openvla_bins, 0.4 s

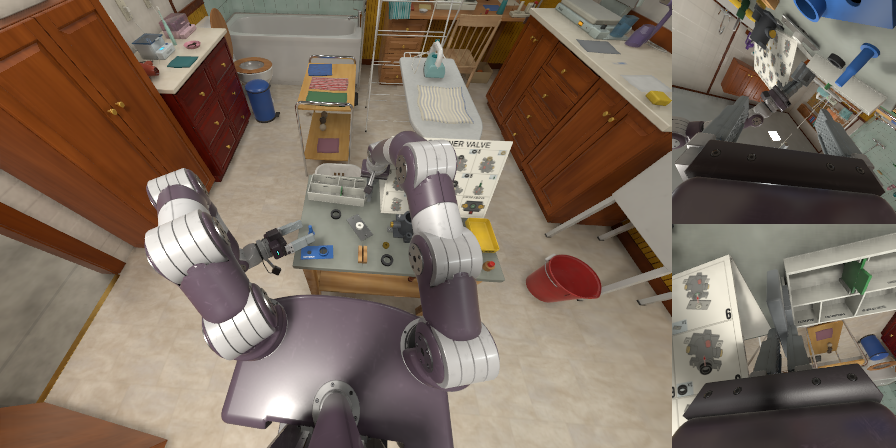R 142 -175 882, 5 16 99, -99 -14 7, 14. L -106 23 744, 85 -40 34, -49 -41 77, 94. Base. Camera 773, 0 -53 -85

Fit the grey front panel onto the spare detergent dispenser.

128 138 145 128 128 128 0 128 128 128 128 128 128 255 128 128 128
